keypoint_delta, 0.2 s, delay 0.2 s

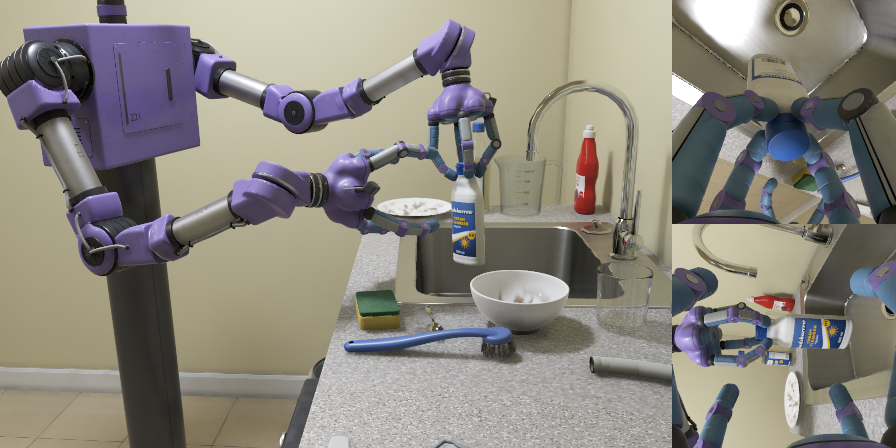R 127 265 1186, 89 13 44, -34 83 44, 158, tips 0 -89 178, 89 0 179, 0 89 179, -89 0 179. L 266 268 1363, 9 97 -25, 99 -11 -7, 32, tips 0 23 178, 21 0 178, 1 -28 178, -31 0 178. Camera 444, -1 26 96, 100 4 0

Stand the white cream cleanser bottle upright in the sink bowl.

R491497496498504503501496499i501500500m500500500r500500500 L525569554478506516509501514t501487493i479499488m500521489r518498492
